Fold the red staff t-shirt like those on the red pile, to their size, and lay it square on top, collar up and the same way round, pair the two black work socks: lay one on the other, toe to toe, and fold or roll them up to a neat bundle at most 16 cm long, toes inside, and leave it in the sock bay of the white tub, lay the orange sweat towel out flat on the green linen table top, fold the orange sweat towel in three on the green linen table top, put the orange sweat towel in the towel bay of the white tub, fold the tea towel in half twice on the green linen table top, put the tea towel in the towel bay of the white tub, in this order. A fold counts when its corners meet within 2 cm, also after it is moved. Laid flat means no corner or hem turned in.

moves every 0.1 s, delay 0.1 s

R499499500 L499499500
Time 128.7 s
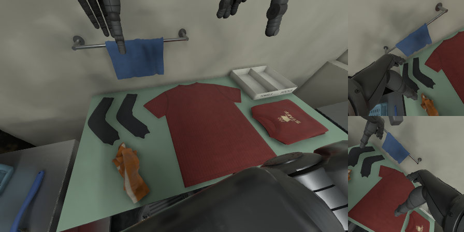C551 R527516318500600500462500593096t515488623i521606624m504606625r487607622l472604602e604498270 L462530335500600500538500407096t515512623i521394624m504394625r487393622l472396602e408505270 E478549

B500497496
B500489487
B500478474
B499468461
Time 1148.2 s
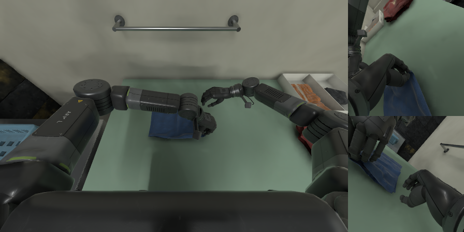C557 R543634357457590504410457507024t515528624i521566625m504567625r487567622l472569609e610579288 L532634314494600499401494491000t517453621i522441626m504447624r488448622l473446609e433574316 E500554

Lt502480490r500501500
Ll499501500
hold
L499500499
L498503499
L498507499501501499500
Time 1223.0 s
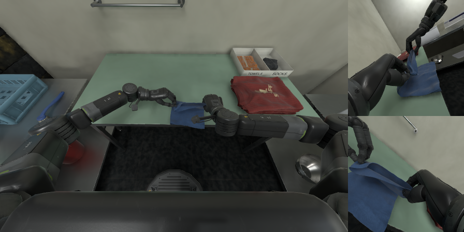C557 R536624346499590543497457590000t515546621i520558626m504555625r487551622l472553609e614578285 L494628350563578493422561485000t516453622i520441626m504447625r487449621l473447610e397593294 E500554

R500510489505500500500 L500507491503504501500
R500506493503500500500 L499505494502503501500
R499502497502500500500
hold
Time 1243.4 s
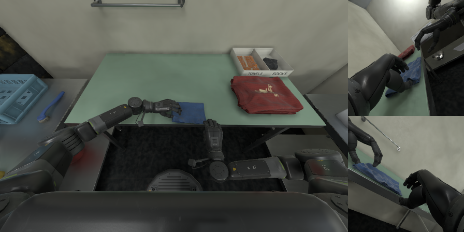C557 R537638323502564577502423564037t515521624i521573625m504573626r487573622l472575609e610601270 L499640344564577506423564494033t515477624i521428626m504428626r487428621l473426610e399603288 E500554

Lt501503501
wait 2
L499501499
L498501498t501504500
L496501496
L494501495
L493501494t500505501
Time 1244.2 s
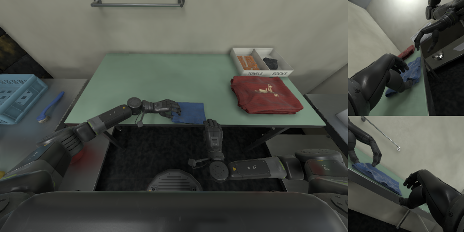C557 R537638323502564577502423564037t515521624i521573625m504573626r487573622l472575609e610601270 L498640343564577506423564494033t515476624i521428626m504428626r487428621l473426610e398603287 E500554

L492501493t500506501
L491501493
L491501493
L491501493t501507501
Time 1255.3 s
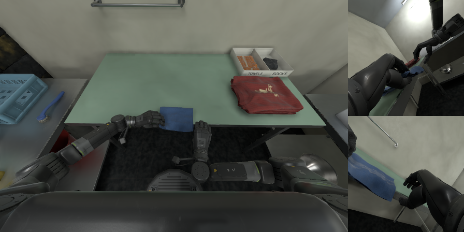C557 R527641323512564576510423563039t515520624i521574625m504574626r487574622l472576609e596616268 L480642330582557508443582495007t516465624i521442625m504443625r487443622l473440610e389610267 E500554

L500499500t503474488i499514494m500508496
Ll500502500
Lr500501500
L500499500i500514495m501506498r500501500l500501500
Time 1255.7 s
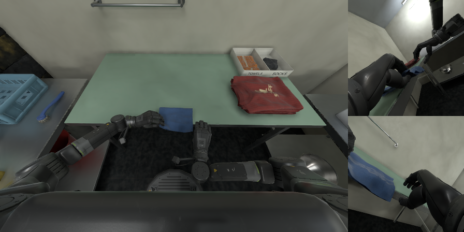C557 R527641323512564576510423563039t515520624i521574625m504574626r487574622l472576609e596616267 L480642330582557508443582495000t516459622i520444624m504448624r487448622l473446610e389610267 E500554

L500498500l500501500
Lt502477489i499515494r500501500l500501500
Lm501506497r500502500l500502500
L500498500i498516493m501507497
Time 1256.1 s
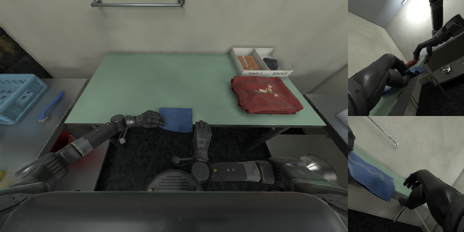C557 R527641323512564576510423563039t515520624i521574625m504574626r487574622l472576609e596616268 L480642330582557508443582495000t516459622i522444625m504448624r487450622l473448610e389610267 E500554

L500497501
L500496501
L500496501t502476489
L501496501
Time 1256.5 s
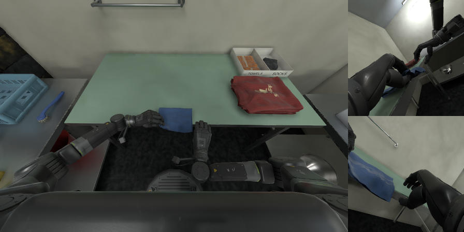C557 R527641323512564576510423563039t515520624i521574625m504574626r487574622l472576609e596616268 L479641330582557508443582495000t517459622i522444625m505449624r487451622l473449610e389609267 E500554

hold
hold
hold
R498501500501500500500t500499500i500501500m500501500r500501500l500501500
R495502499502499500500t500497500i500502500m500503500r500503500l500503500
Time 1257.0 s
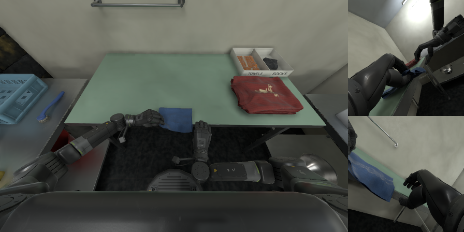C557 R527641323512564576510423563039t515520624i521574625m504574626r487574622l472576609e596616267 L480640330582557508443582495000t517458623i522444625m505448625r487451622l473449610e389609267 E500554

R489505498503497500500i500502500
R485507499504495500500i500502500
R482508499505494499500t500497500i500503500m500503500r500503500l500503500
R480508499506494499500m500502500
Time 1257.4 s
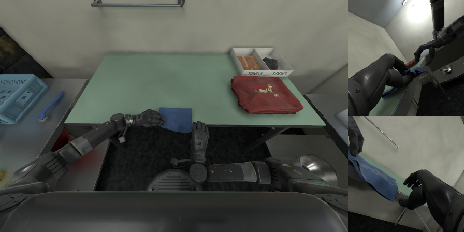C557 R523643323510561579508421560044t515518624i521576625m504576626r487577622l472579610e594617268 L480640330582557508443582495000t517458623i522444625m505448625r487451622l473449610e389609267 E500554

R478507499505495500500t500496500i500504500m500503500r500504500l500504500
R477506500505496500500t500498500i500502500r500502500l500502500
R477505501504496500500t500496500i500503500m500503500r500503500l500503500e482506507
R476504502503496500500t500498500
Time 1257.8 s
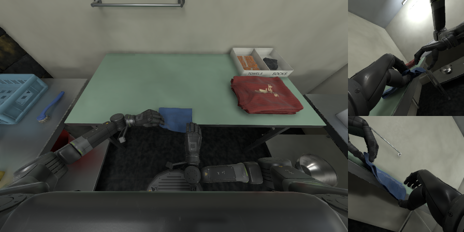C557 R515645323505555583503416555051t515514624i521580625m504580626r487581622l472583610e588620268 L480640330582557508443582495000t517458623i522444625m505448625r487451622l473449610e389609267 E500554

R476503503503497500500t500496500i500504500m500504500r501503500l500503500
R477503504503497500500t500498500i500502500m500502500
R479503505502497500500t500496500i500503500m500503500r500503500l501503500
R480502506502497500500t500498500
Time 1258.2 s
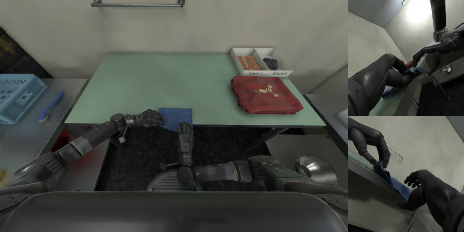C557 R505647324501551586501414551058t515511624i521583625m504583626r488583622l472586610e581623270 L480640330582557508443582495000t517458623i522444625m505448625r487451622l473449610e389609267 E500554

R482501510t500497500i500503500m500503500r500503500l500502500
R484501515
R489500519i500502500m500502500r500502500e488498511
R493500518e492497511
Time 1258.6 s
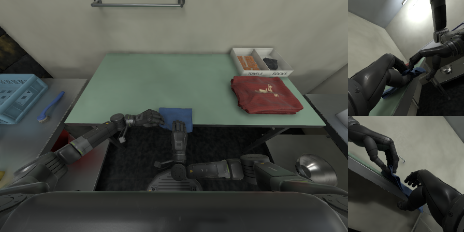C556 R498648328499549587499413549063t515508624i521586625m504586626r488587622l472588610e575624272 L480640330582557508443582495000t517458623i522444625m505448625r487451622l473449610e389609267 E500554

R497499515
R499499509i500499500m500499500r500499500
R501498504
R501497501t500502500i500498500m500498500r500498500l500500499
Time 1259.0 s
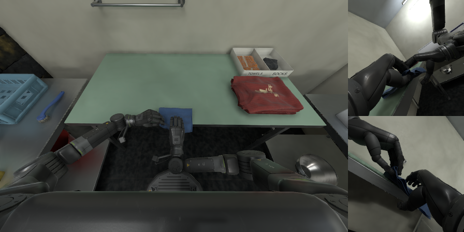C557 R496648333499550587500413550065t515507624i521587625m504587626r487587622l472588610e572623275 L480640330582557508443582495000t517458623i522444625m505448625r487451622l473449610e389609267 E500554

R501495499t501505500i500498500r500498500l500499500
R501495499t500502500i500498500m500498500r500498500l500501499
R501494499t500504500i500497500r500498500l500500499
R501493498t500511499i500493500m500496499r500496500l499499499
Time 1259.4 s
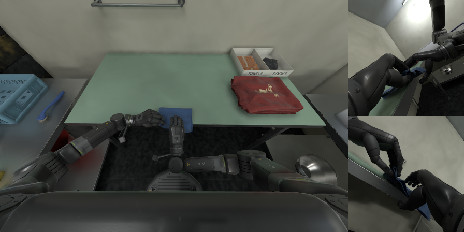C557 R496647333499550587499413550060t515510624i521585625m504585626r488585622l473584610e573623276 L480640330582557508443582495000t517458623i522444625m505448625r487451622l473449610e389609267 E500554

R501493498t500501500i500499500m500499500l499502499
R501493498t500507500i500495500m500496500r500496500l499499498
R502493498t500498500i500499500m500498500r500498500l499503499
R502492498t500503500i500498500m500499500r500495500l499501498
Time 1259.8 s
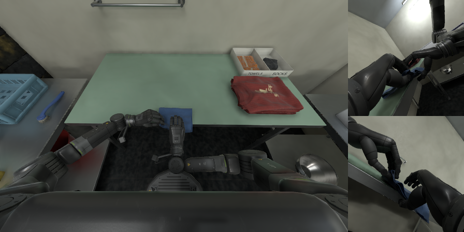C557 R496645333499550587499413550051t515515624i521581625m504583625r488582622l473582611e573623276 L480640330582557508443582495000t517458623i522444625m505448625r487451622l473449610e389609267 E500554

R502494498t501510498i500494499m500497499r500494500l500496499
R502495499t500500501i500499500m500499500r500498500l500499499
Rt500497500m500497500r500501500l500499500
hold
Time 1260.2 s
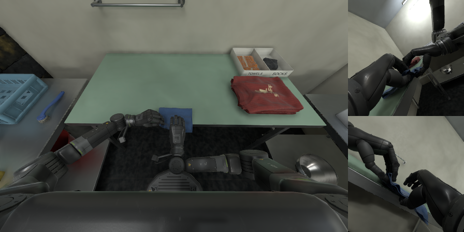C557 R496642332499550587500413550040t516522624i521575625m504579625r488576622l473580609e574622276 L480640330582557508443582495000t517458623i522444625m505448625r487451622l473449610e389609267 E500554

Rl500499500
Rt500499500
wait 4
R501500500
hold
hold
hold
R502499499
R504499499
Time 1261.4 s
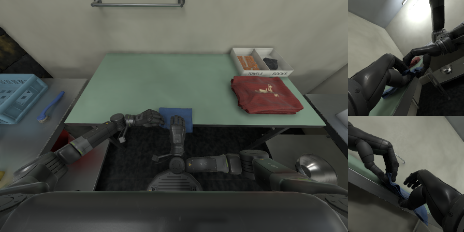C557 R496642332499550587500413550046t515516624i521577625m504577625r488577622l473580609e574622276 L480640330582557508443582495000t517458623i522444625m505448625r487451622l473449610e389609267 E500554

R507500500500501500500
R509500500500502500500
R511500500500503500500
R511500499e505498500
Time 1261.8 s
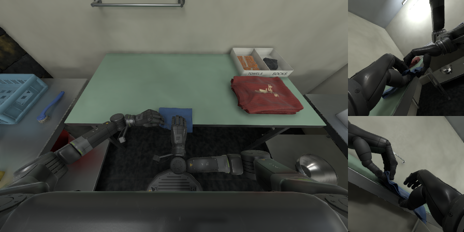C557 R498642332500550587500413550046t515516624i521577625m504577625r488577622l473580609e576622275 L480640330582557508443582495000t517458623i522444625m505448625r487451622l473449610e389609267 E500554

R512500500500502500500e506497500
R512500500500503500500e506498500
R512500500
R511500499500503500500
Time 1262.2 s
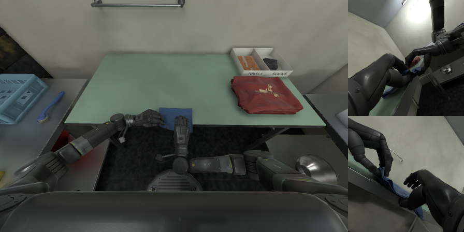C557 R503643332503550587502413550046t515516624i521577625m504577625r488577622l473580609e578622275 L480640330582557508443582495000t517458623i522444625m505448625r487451622l473449610e389609267 E500554

R511500500 L500499500
R511500500500502500500
R509500500
R505500499500501501500
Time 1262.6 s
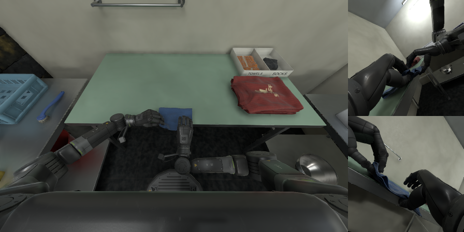C557 R506643332505550587503413550046t515516624i521577625m504577625r488577622l473580609e580621274 L480640330582557508443582495000t517458623i522444625m505448625r487451622l473449610e389609267 E500554

hold
R501500500500501500500
hold
R501499500
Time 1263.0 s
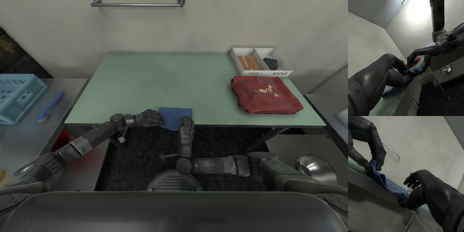C557 R508643332506550587504413550046t515516624i521577625m504577625r488577622l473580609e581621273 L480640330582557508443582495000t517458623i522444625m505448625r487451622l473449610e389609267 E500554

hold
hold
R502499500
R505499500500501500500i500499500
R508499500500503500500
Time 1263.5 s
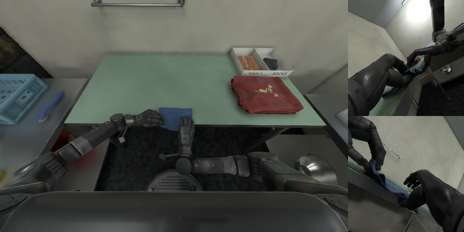C557 R508643332507550586504413550046t515516624i521577625m504577625r488577622l473580609e581621273 L480640330582557508443582495000t517458623i522444625m505448625r487451622l473449610e389609267 E500554

R510500500500504500500t500503500i500498500r500496500l500495500
R511499500501504500500t500501500i500499500r500499500l500499500
R512499499501505500500t500502500i500499500r500496500l500497500
R512499499500505500500t500500501m500499500r500501500l500502500
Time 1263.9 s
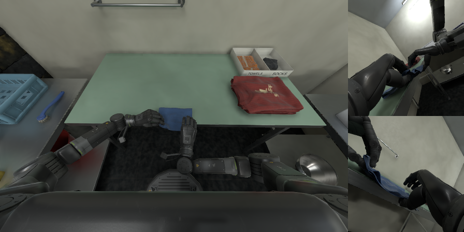C557 R512643332511549586506413549044t515518624i521576625m504577625r488575622l472577609e582621272 L480640330582557508443582495000t517458623i522444625m505448625r487451622l473449610e389609267 E500554

R510498499500506500500t500500501m500500501r500498500l500498500
R509497499500508500500t500507499i500496499m500498500r500496500l500496500
R507497499500509500500t500503500i500498500r500499500l500498500e493506492
R505498499500507500500t500505499i500498500r500497500l500497500e494507490
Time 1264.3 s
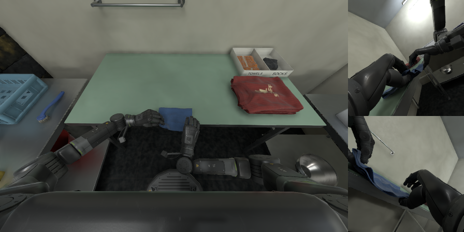C557 R516642332519549585511413548038t515521624i521573625m504576625r488572622l472574609e582622271 L480640330582557508443582495000t517458623i522444625m505448625r487451622l473449610e389609267 E500554

R503499499500504500500t500509498i500496499m500497499r500497500l500497500e496505492
R502499499t500499500i500500501m500498500r500501500l500501500e499503496
Ri500501501l500503500
hold
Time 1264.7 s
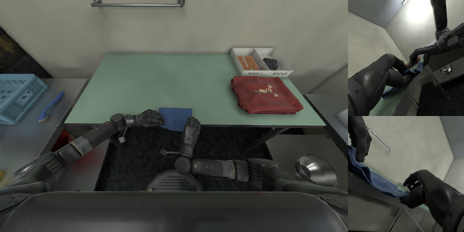C557 R518642331523549584513413547033t515525624i521572626m504573625r488571622l472574609e580624268 L480640330582557508443582495000t517458623i522444625m505448625r487451622l473449610e389609267 E500554

hold
Rt500499500
hold
Rt500502500i500498499m500498500r500498500l500498500
R500500499499502501500t500504500i500496499m500499500r500494500l500493500
R500500499498504501500t501509499i500494499m500498500e493505492
R499500498497505501500t500503500i500497500m500496500r500498500l500498500
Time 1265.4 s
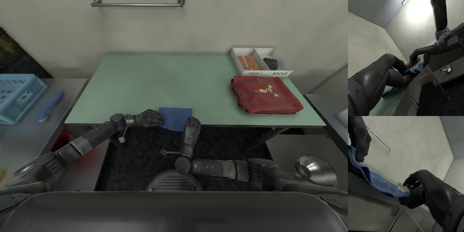C557 R518642331523550584514413548034t515523624i521571625m504572625r488571622l472573609e580624268 L480640330582557508443582495000t517458623i522444625m505448625r487451622l473449610e389609267 E500554

R500499499497505500500t500506499i500498500m500498500r500497500l500498500e491508488
R500499499498505501500t499499500m500499500r500498500
R500500499498505501500t499502500i500496500m500495500r500496500l500496500e490508489
R500500499498503501500m500495500
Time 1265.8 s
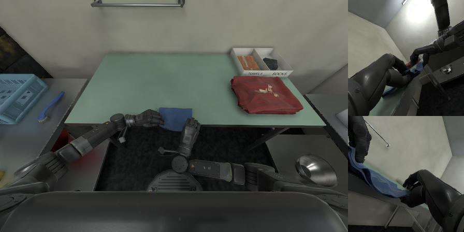C557 R517642331528553580517415550025t515529624i521567625m504569625r488567622l472569609e576627264 L480640330582557508443582495000t517458623i522444625m505448625r487451622l473449610e389609267 E500554

R500501499497502501500t500503500i500496500m500495500r500495500l500495500e496505489
R501501499t500503500i500496500m500495500e498504488
R501501498498500501500i500496500m500495500r500495500l500495500e498504488
R500501498t500503500i500496500m500495500e499502493
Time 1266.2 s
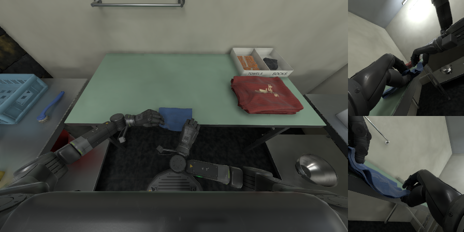C557 R517643330530556577520417552018t515530624i521563625m504564625r488562622l472564609e574629260 L480640330582557508443582495000t517458623i522444625m505448625r487451622l473449610e389609267 E500554

Ri500497500m500496500
Rt500503500
R501500500i500501500m499500500r500499500
Rt501507498i500496499m500498499r500495500l501495500
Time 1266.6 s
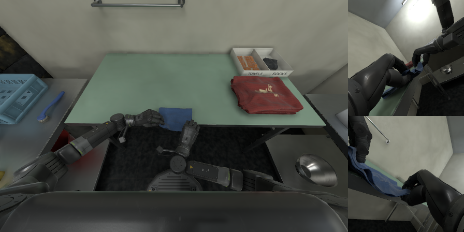C556 R517643330530557577521418553009t515534624i521558625m504558625r488558622l472560609e574630258 L480640330582557508443582495000t517458623i522444625m505448625r487451622l473449610e389609267 E500554

R501500499t500501500i500499500m500498500r500497500l501497500
Rt500502501i500497501m500495501r500494500l500494500
Ri500497501m500496501r500494500l500494500
Rt500503501i500495500m500494500r500494499l500494500
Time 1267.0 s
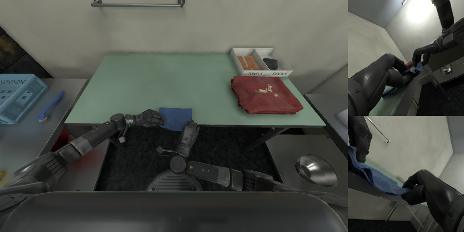C556 R517643329530557577521418553005t515537624i521557625m504555626r488554622l472556610e574630258 L480640330582557508443582495000t517458623i522444625m505448625r487451622l473449610e389609267 E500554

Rt500505500i500493499m500493499r500495499l500495500
Rt500506500i500494499
Rt500508499i500494498r500499500
Rt501514496i499493498m501495498
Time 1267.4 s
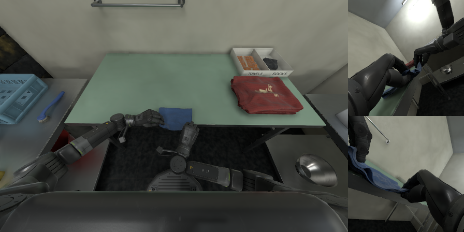C556 R517643329530557577521418553000t515537626i522552626m503550627r487547621l472549610e574630258 L480640330582557508443582495000t517458623i522444625m505448625r487451622l473449610e389609267 E500554

Rt502525490i498487495m501491496
Rt504535483i497481492m502488494
hold
hold
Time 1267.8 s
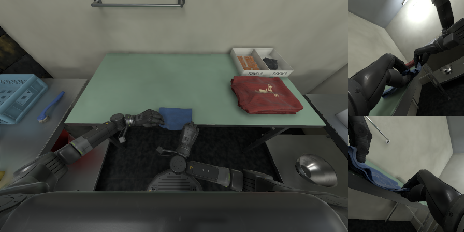C556 R517643329530557577521418553000t515538626i522551626m505550627r487547621l472549610e574630258 L480640330582557508443582495000t517458623i522444625m505448625r487451622l473449610e389609267 E500554

hold
hold
R500499500
hold
hold
R501499500
hold
R501499500
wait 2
R501497501498500501500 L501498501500500502500
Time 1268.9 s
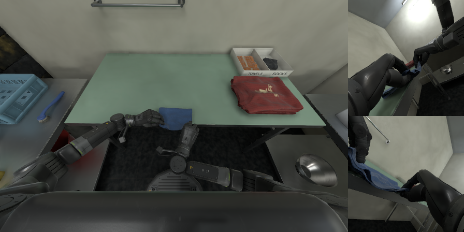C556 R517643329530557577521418553000t517538626i523551626m509551627r487547621l472549610e574630258 L480640330582557508443582495000t517458623i522444625m505448625r487451622l473449610e389609267 E500554

R501493502497500501500 L501495502500500504500
R502489504495500502500 L501491503499500506500
R502486506493500503500 L502489504499500508500
R502484507491500503500 L502488505499501509500
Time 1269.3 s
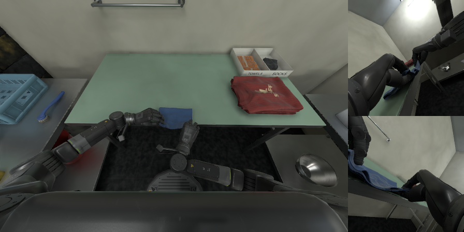C556 R517641330529561574522421557000t517538626i523551626m509551627r487547621l472549610e574630259 L480639331578561507439579495000t517458623i522444625m505448625r487451622l473449610e387607268 E500554

R502483506491500503500 L501488506500500509500
R502486505493500502500 L501490504500500507500
R501490503496500502500 L501493502499500505500
L501496501
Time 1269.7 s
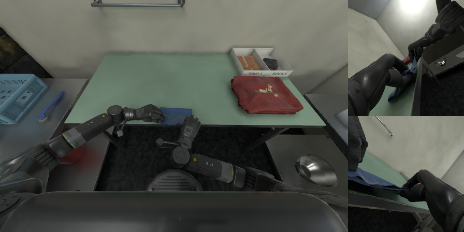C557 R518635332527569567525428565000t517538626i523551626m509551627r487547621l472549610e574629260 L480635333572570507431572495000t517458623i522444625m505448625r487451622l473449610e384601272 E500554

L501498501500500501500
hold
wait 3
L502499500
hold
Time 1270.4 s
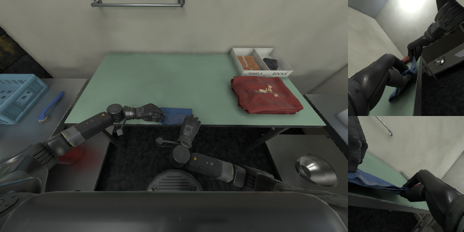C557 R517635332526570567525428565000t517538626i523551626m509551627r487547621l472549610e574629261 L480635333571571507430571494000t517458623i522444625m505448625r487451622l473449610e384600273 E500554

hold
hold
R501496503498500501500 L501496502498500501500
R501492505496499502500 L501493505495500502500
R502489508494499502500 L501489508493500502500
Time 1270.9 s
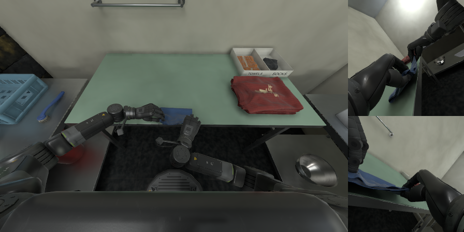C557 R517635332526570566526429566000t517538626i523551626m509551627r487547621l472549610e574629261 L480634333570571506429571494000t517458623i522444625m505448625r487451622l473449610e384600273 E500554

R502488508494499502500 L501489509492500502500
R502487509494500502500 L501487509492501502500
R501486509494499502500e497496513 L501486510492501503500
R501485511493499503500 L502485512491501503500
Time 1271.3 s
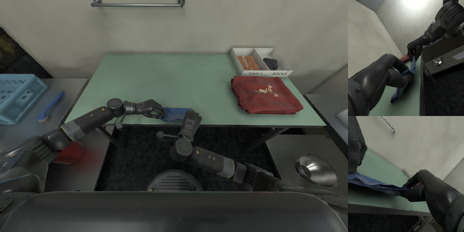C557 R518630335523576561527435571000t517538626i523551626m509551627r487547621l472549610e573628263 L480630336568573498428568487000t517458623i522444625m505448625r487451622l473449610e384596277 E500554

R502483512493499503500 L502485513490500503500
R502483513492499503500 L502484513490500503500
R502482514492498503500 L501483514490500503500
R502481515492498503500 L502481515490501503500
